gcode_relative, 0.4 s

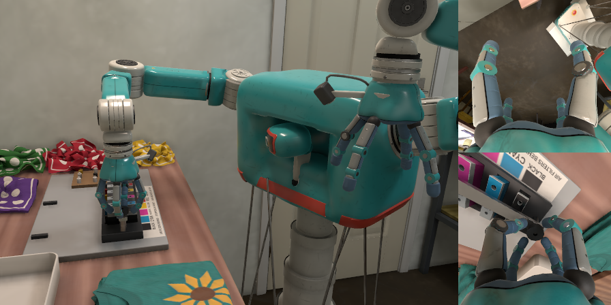R 469 -180 91, 0 0 -100, 59 81 -1, 36, tips 0 -24 123, 25 0 123, 0 25 123, -25 0 123. L 317 333 301, 1 1 -100, 0 -100 -1, 126, tips 0 73 123, 73 0 123, 0 -73 123, -73 0 123. Base. Camera 817 598 488, -62 -73 -30, -77 64 3

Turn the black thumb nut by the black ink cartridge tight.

T1 G91 G1 X-0.2 Y0.2 Z-0.5 A0.0 B0.0 C-1.1 S28.6
T1 M100 (thumb) 0.0 3.6 0.0
T1 M100 (index) -4.0 0.0 0.0
T1 M100 (middle) 0.0 -4.1 0.0
T1 M100 (ring) 5.9 0.0 0.0
